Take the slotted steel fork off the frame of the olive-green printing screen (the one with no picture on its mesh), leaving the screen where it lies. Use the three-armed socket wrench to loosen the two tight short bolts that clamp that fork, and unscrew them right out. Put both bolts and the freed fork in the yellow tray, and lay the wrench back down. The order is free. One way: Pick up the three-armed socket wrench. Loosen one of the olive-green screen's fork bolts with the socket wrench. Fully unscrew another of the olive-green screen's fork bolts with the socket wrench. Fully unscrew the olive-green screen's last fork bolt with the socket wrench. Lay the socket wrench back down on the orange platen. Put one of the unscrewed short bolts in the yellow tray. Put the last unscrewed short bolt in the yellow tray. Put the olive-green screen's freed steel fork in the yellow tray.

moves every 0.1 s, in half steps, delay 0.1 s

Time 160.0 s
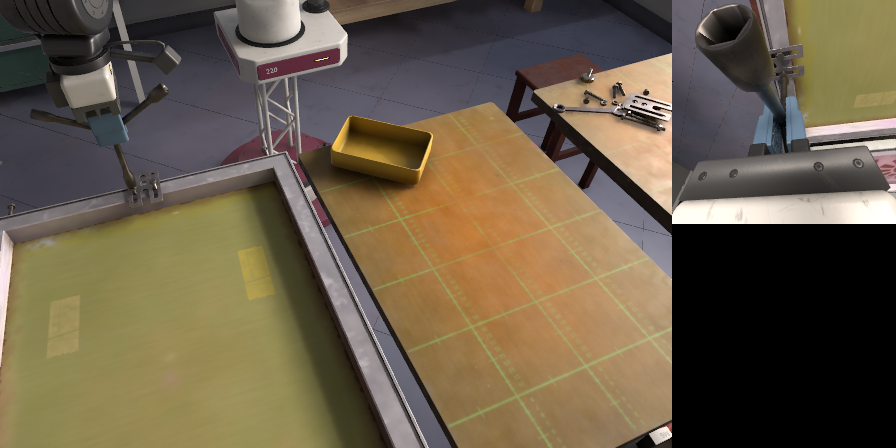C549 R424617393503600493526493404009e440510542

R500498500503596493500
R500498500503596493500
R500500500501596494500
R500500500501594494500
R500498500501592494500
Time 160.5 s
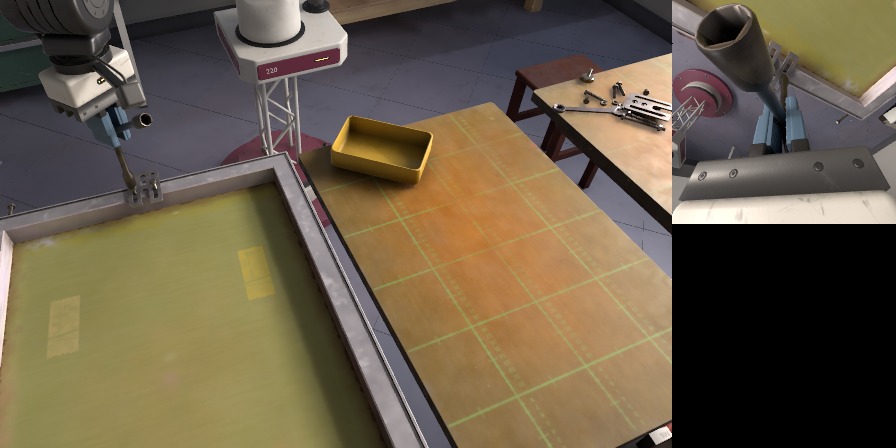C549 R424617394502600493440496420009e440510542

R500498500501592494500
R500498500500594493500
R500500500502594492500
R500500500503592493500
R500500500501592494500
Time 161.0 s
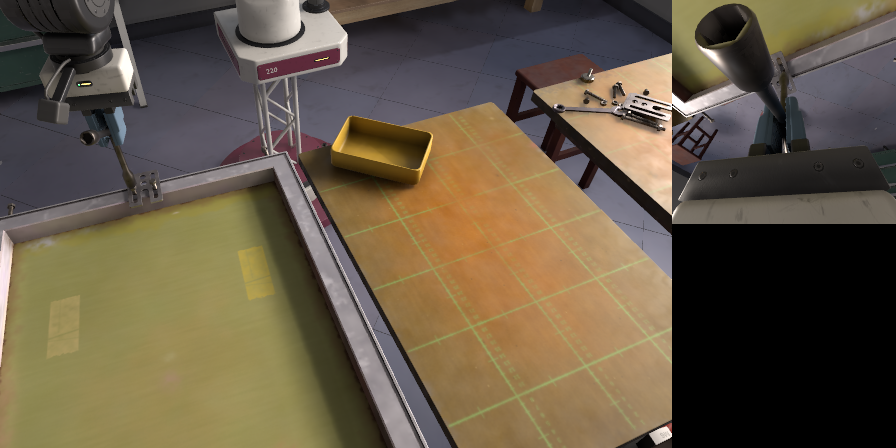C549 R424617394502600493400502494009e440510542

R500498500501594494500
R500498500501594494500
R502500499501592494500
R500500500500592493500
R500500500502594492500
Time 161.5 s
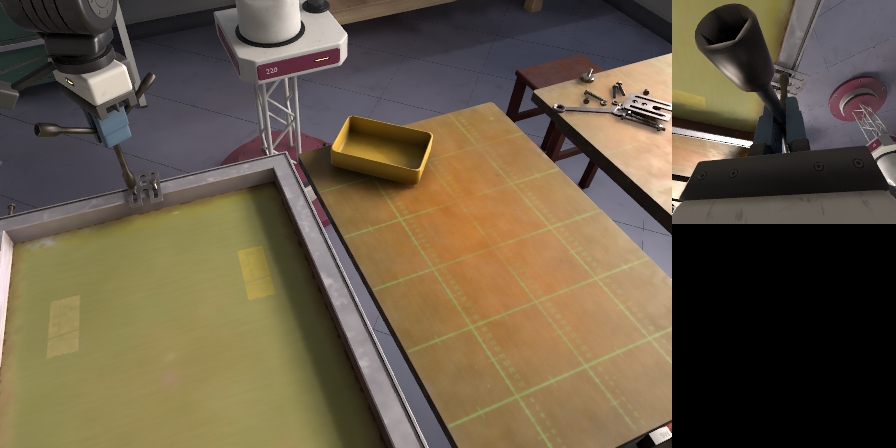C549 R424617393501600493431506573009e440510542

R500498500503594493500
R496500500503598489500
R488500503501604478500
R486502508499608472500e483486510
R487502513497610472500
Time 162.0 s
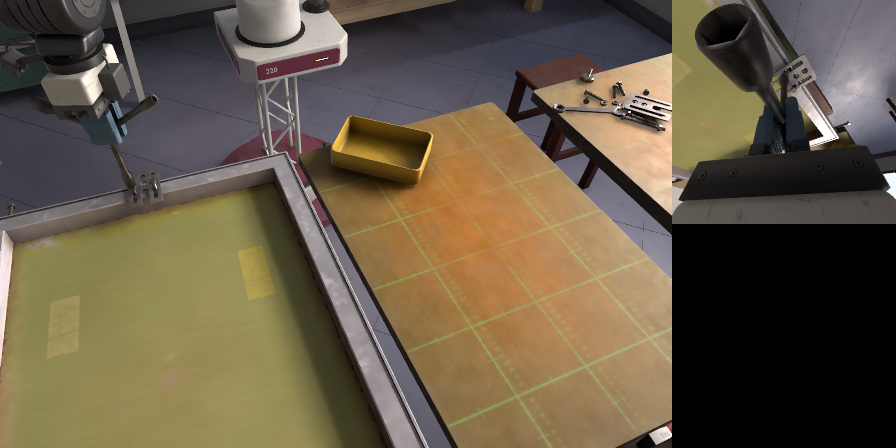C549 R422617394508599492518507598009e439510542

R490504518491604475500
R495500519488594477500
R499502522486580481500
R502504522483564484500
R502504515488540491500
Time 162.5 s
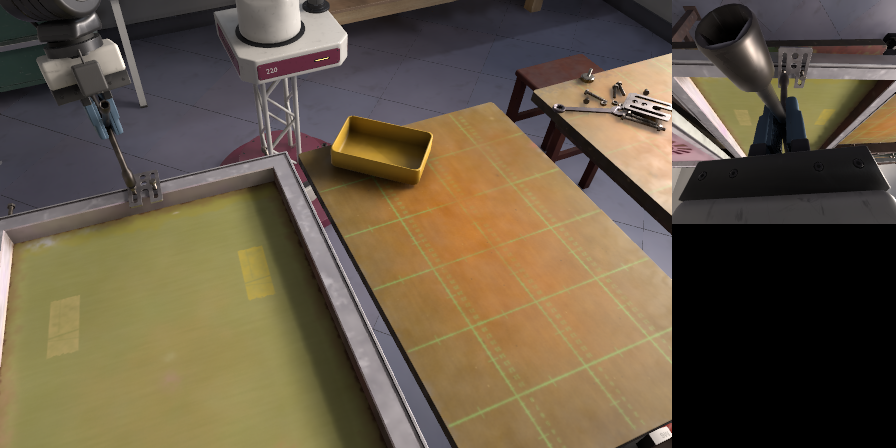C549 R421618399514595471587501549009e437504551

R501506506
R501506497
R501500494500500500500
R504498491506500501500
R506498487512500504500
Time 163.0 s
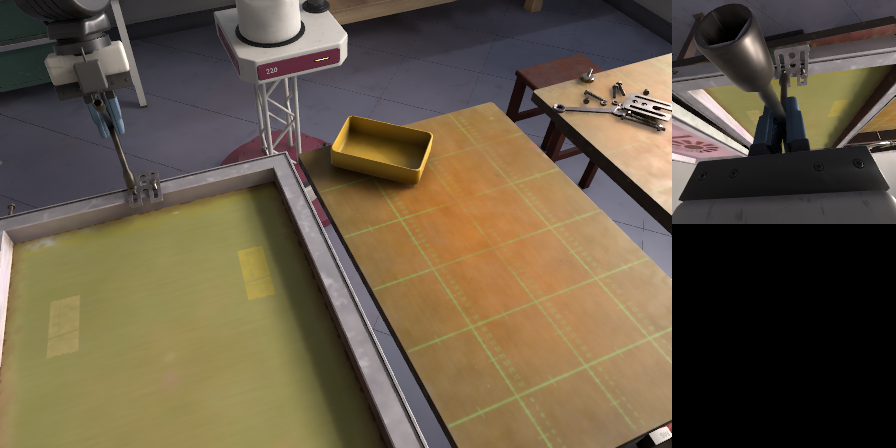C549 R421619399513593466593501538009e438503555

R507498484517500508500
R507498484520500509500
R507498484519500507500
R505500485519500507500
R504500488519500507500
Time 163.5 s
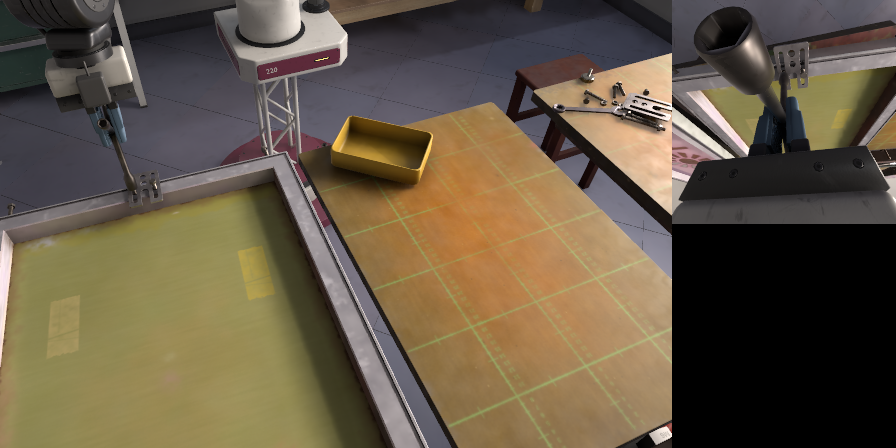C549 R423619395506598482593501538009e439506547

R504502488520500509500
R505502492516500507500
R502500496
hold
hold
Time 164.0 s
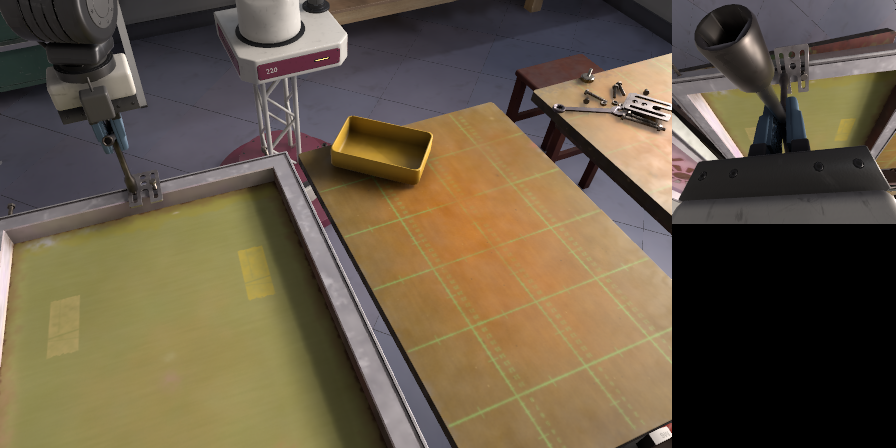C549 R424619393501600494593501538009e440510540

R500498500500478500500
R500498500499454503500
R500498500499434506500
R500498500499420506500
R500500500499410506500
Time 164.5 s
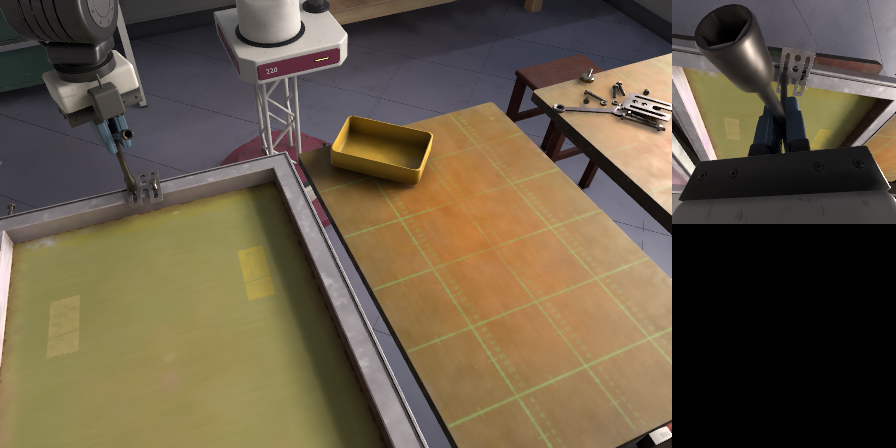C549 R424619393501600494572503569009e440510540

R500500500499406506500
R500500500499406506500
R500500500497406507500
R500500500497404507500
R500498500499404506500
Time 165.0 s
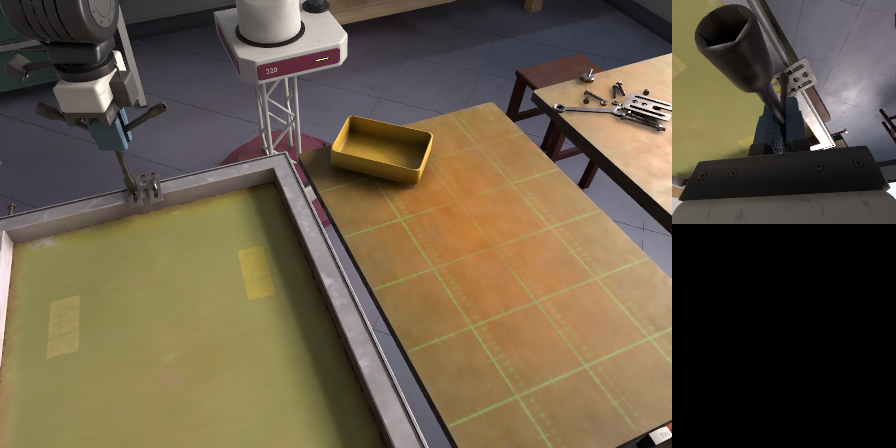C549 R424619393501600493493507599009e440510541

R500498500499404506500
R500498500497406507500
R500498500497406507500
R500498500500404507500
R500498500500404507500
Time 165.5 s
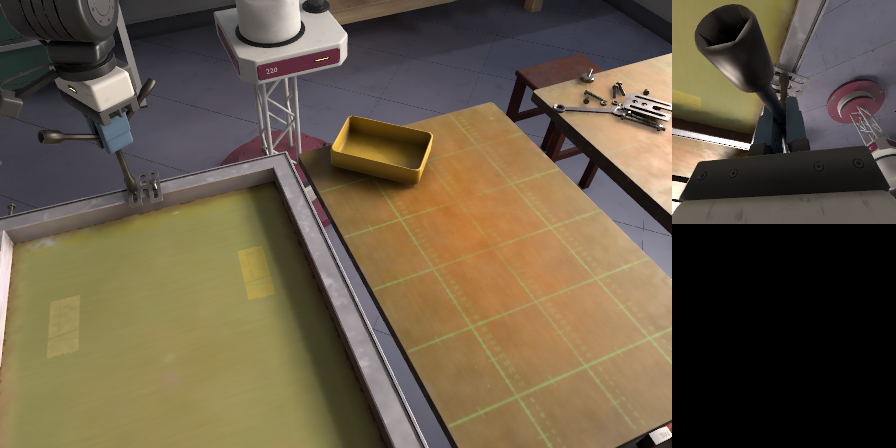C549 R424619393501600492418505557009e440510541

R500500500497404507500
R500498500497404507500
R500498500499406506500
R500498500499406506500
R500500500497404507500
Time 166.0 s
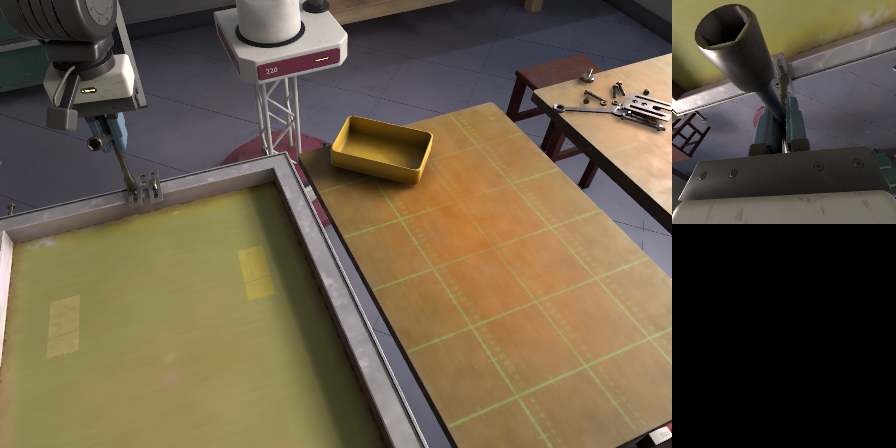C549 R424619393502600493404500471009e440510541

R500500500497404507500
R500500500499404506500
R500498500499404506500
R500498500497406507500
R500498500497406507500
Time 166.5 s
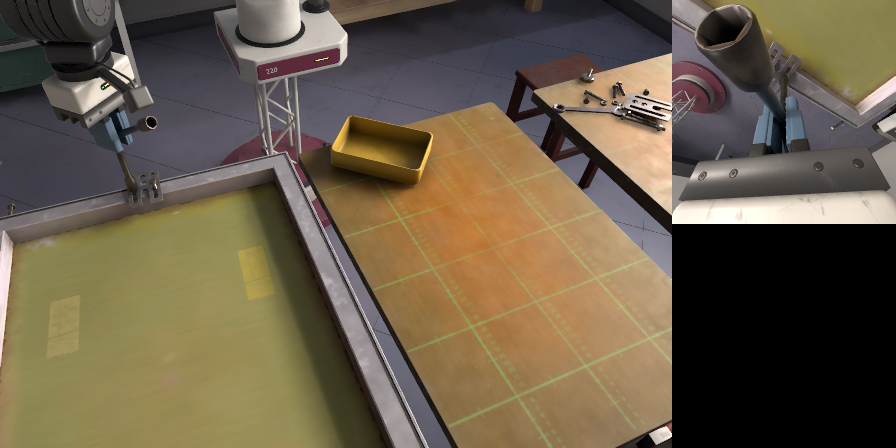C549 R424619393503600493463495407009e440511541

R500500500497404507500
R500500500497404507500
R500498500500404507500
R500498500500406507500
R500500500499416506500
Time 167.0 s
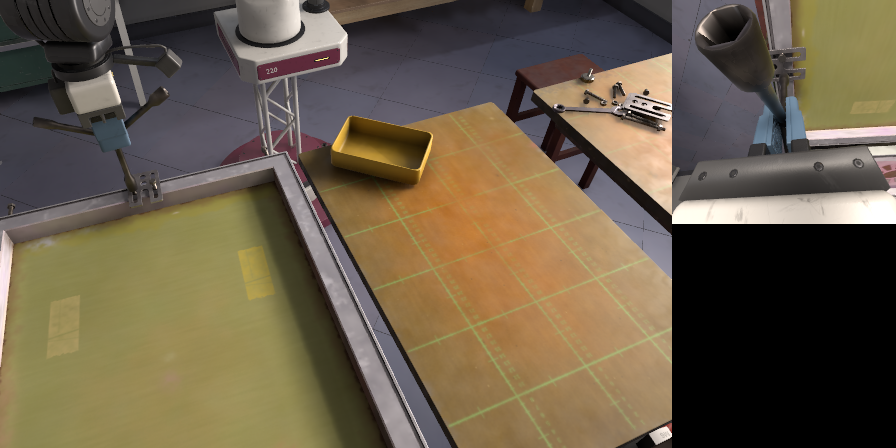C549 R424619393503600494549494413009e440511541

R500498500498430504500
R500494500499458503500
R500486500500490500500
R500486500501518497500
R500492500501536497500
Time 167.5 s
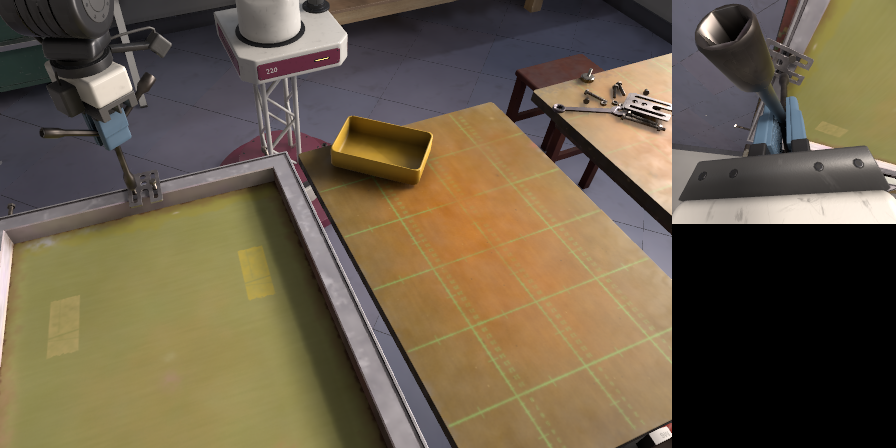C549 R424617393503600494579494439009e440511541

R500498500501556497500
R501498502502576496500
R501500502501588494500e499492498
R500500500501594494500
R500500500503596493500
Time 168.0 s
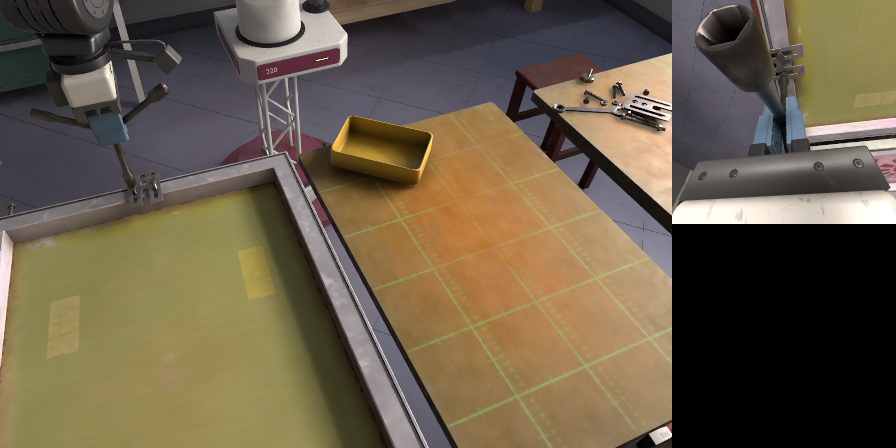C549 R424617393503600493526493404009e440510542

R500498500503596493500
R500498500501596494500
R500498500501596494500
R500498500500594493500
R500500500500592493500
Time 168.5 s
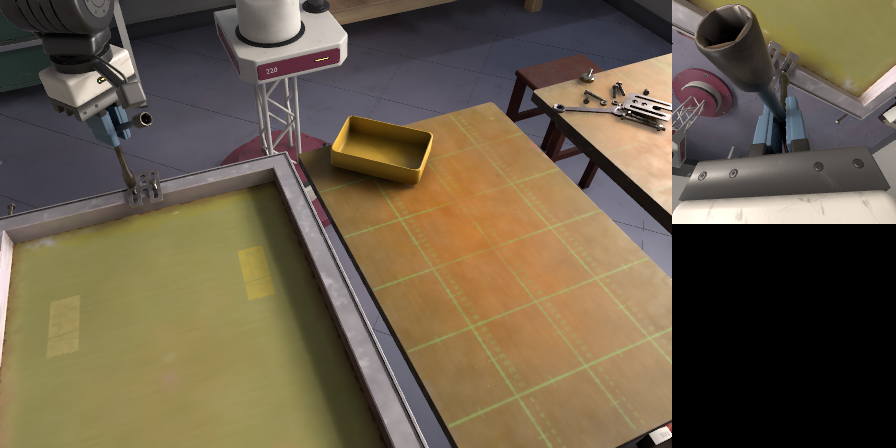C549 R424617393502600493440496420009e440510542

R500498500503592493500
R500500500503594493500
R500500500501594494500
R500500500501592494500
R500498500501592494500
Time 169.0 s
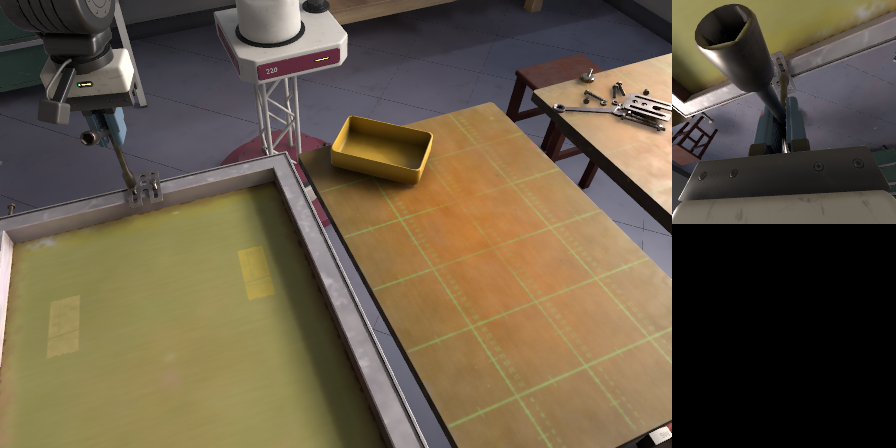C549 R424617394502600493400501494009e440510542

R500498500500594493500
R500498500500594493500
R500498500503592493500
R500498500503592493500
R500498500501594494500
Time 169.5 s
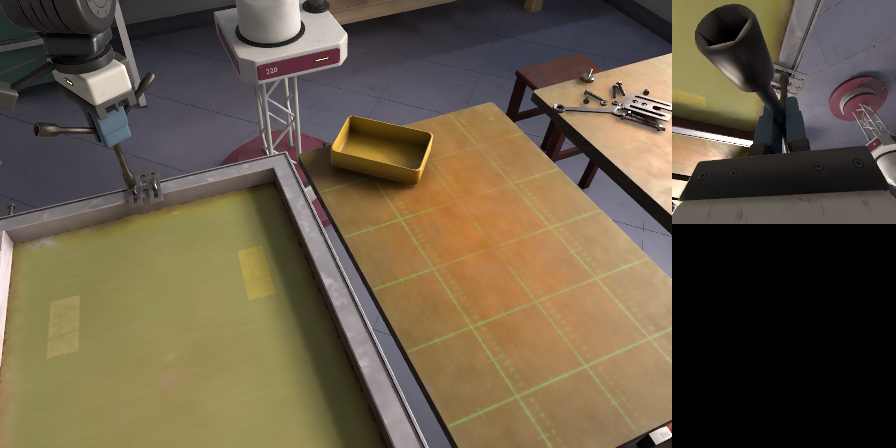C549 R424617393501600493431506573009e440510542

R500498500501594494500
R496500500502598487500
R488500503502604477500
R486500508499608472500
R487502513495610473500
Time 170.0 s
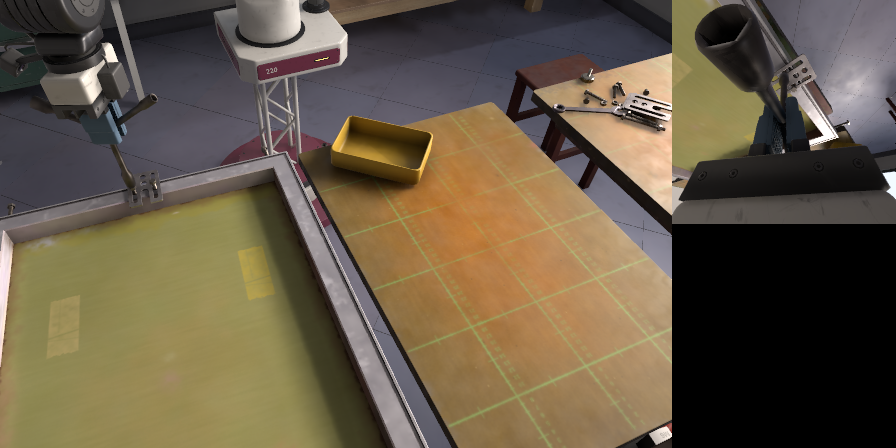C549 R422617394508599492518507598009e439510542

R492504517491604475500
R496504521488594477500
R499502522486580481500
R501504521485564483500
R501508513489540490500
